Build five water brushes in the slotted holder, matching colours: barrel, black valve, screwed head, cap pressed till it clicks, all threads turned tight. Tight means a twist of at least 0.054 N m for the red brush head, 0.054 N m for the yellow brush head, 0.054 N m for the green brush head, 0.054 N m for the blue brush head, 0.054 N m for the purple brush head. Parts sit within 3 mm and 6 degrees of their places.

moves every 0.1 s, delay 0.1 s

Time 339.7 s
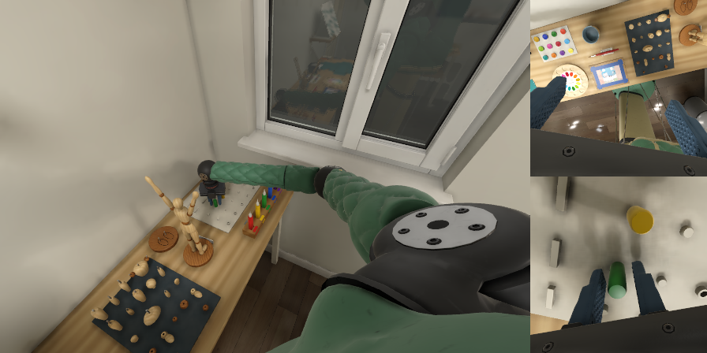C544 R439713420500600500600500508019e556632376 L362529281500600500580500560110e331497160 E463543

hold
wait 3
R501492500
R502483500
R505469502
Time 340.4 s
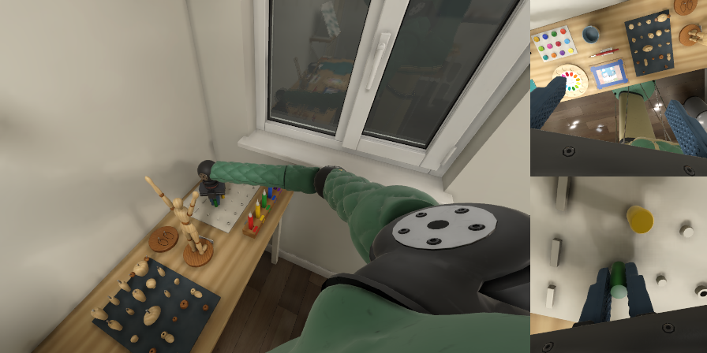C544 R439711420500600500600500508017e557631376 L362529281500600500580500560110e331497160 E463543

R511459504e508484510
R522450506e518478512
R533448506
R545455501
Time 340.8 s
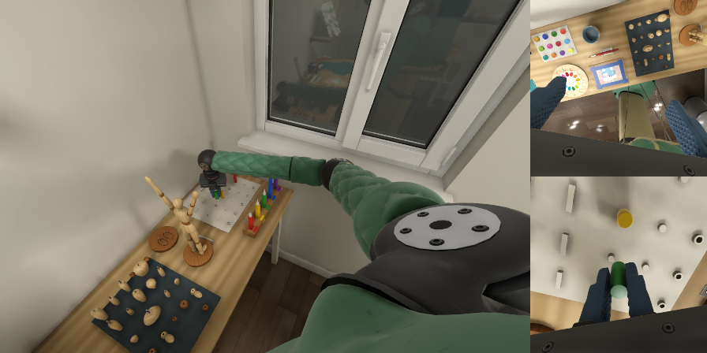C544 R445694422500600501600500508017e567622380 L362529280500600500580500560110e331497160 E463543

R553463497
R557468495
R559471493
R561477491
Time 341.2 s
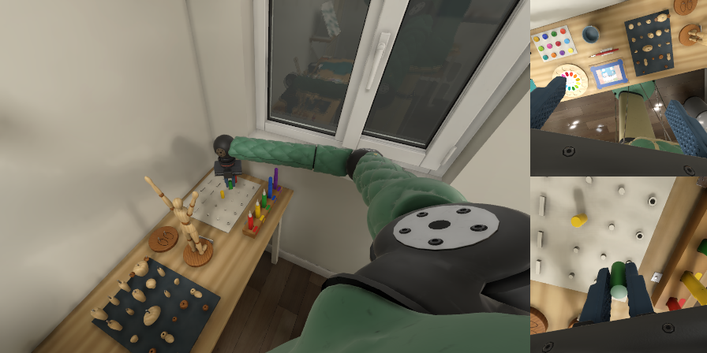C544 R466679421500600501600500508017e589613379 L362529280500600500580500560110e330497160 E463543

R561483488e551474490
R557488488
R551493488
R537496491
